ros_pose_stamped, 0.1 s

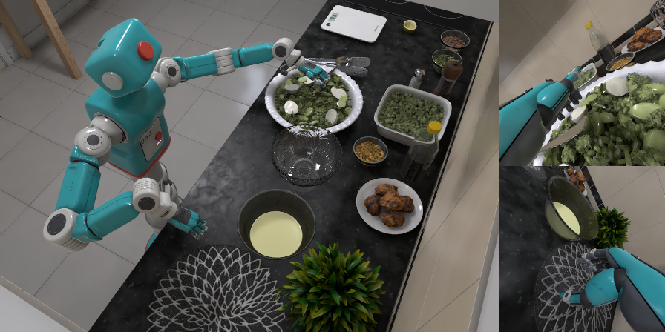R 346 -188 1036, 0 0 -100, 97 26 0, 41, tips 10 6 82, 14 56 82, 3 56 82, -8 56 81, -18 58 72. L 425 403 1019, 43 -22 -88, -90 -22 -38, 0, tips 42 -63 52, 15 -47 66, 3 -50 71, -8 -46 68, -20 -40 59. Camera 719 -502 1936, -31 49 -82, 88 48 -4
right_pose: {position: {x: 0.3457, y: -0.1881, z: 1.0364}, orientation: {x: -0.609, y: -0.793, z: -0.001, w: 0.000}}
right_gripper: {position: 0.0409}
right_thumb: {thumb_x: 0.0099, thumb_y: 0.0056, thumb_z: 0.0820}
right_index: {index_x: 0.0138, index_y: 0.0563, index_z: 0.0823}
right_middle: {middle_x: 0.0027, middle_y: 0.0564, middle_z: 0.0824}
right_ring: {ring_x: -0.0083, ring_y: 0.0562, ring_z: 0.0806}
right_little: {little_x: -0.0179, little_y: 0.0581, little_z: 0.0723}
left_pose: {position: {x: 0.4249, y: 0.4033, z: 1.0187}, orientation: {x: -0.742, y: 0.622, z: -0.244, w: 0.053}}
left_gripper: {position: 0.0000}
left_thumb: {thumb_x: 0.0424, thumb_y: -0.0629, thumb_z: 0.0524}
left_index: {index_x: 0.0151, index_y: -0.0466, index_z: 0.0663}
left_middle: {middle_x: 0.0033, middle_y: -0.0496, middle_z: 0.0713}
left_ring: {ring_x: -0.0084, ring_y: -0.0458, ring_z: 0.0676}
left_little: {little_x: -0.0202, little_y: -0.0405, little_z: 0.0587}

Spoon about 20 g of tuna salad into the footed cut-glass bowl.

right_pose: {position: {x: 0.3456, y: -0.1881, z: 1.0363}, orientation: {x: -0.609, y: -0.793, z: -0.001, w: 0.000}}
right_gripper: {position: 0.0413}
right_thumb: {thumb_x: 0.0099, thumb_y: 0.0051, thumb_z: 0.0818}
right_index: {index_x: 0.0141, index_y: 0.0555, index_z: 0.0827}
right_ring: {ring_x: -0.0081, ring_y: 0.0561, ring_z: 0.0806}
left_pose: {position: {x: 0.4288, y: 0.4078, z: 1.0151}, orientation: {x: -0.713, y: 0.651, z: -0.255, w: 0.057}}
left_thumb: {thumb_x: 0.0426, thumb_y: -0.0627, thumb_z: 0.0523}
left_index: {index_x: 0.0149, index_y: -0.0519, index_z: 0.0686}
left_middle: {middle_x: 0.0033, middle_y: -0.0556, middle_z: 0.0733}
left_ring: {ring_x: -0.0084, ring_y: -0.0518, ring_z: 0.0696}
left_little: {little_x: -0.0212, little_y: -0.0455, little_z: 0.0597}
